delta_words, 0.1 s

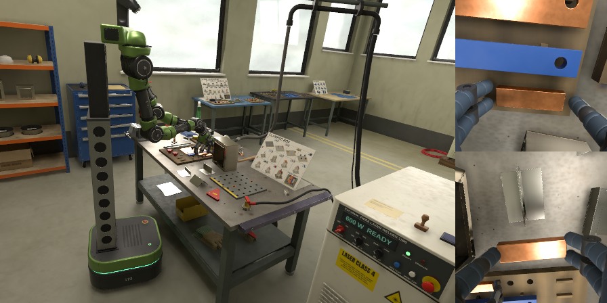R -104 741 1835, 0 100 0, -79 0 -62, 73, tips 0 -44 145, 12 46 146, -12 46 146. L -78 832 2039, 0 100 0, 79 1 61, 89, tips 0 53 146, 12 -52 147, -12 -52 147. Base. Camera 1617, 4 36 93, 100 -10 0

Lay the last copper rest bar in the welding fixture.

R up 1 close 15t500536490i500469495m500469495 L down 1 tipaway 0 close 9t500495500i500505500m500505500 B500500500
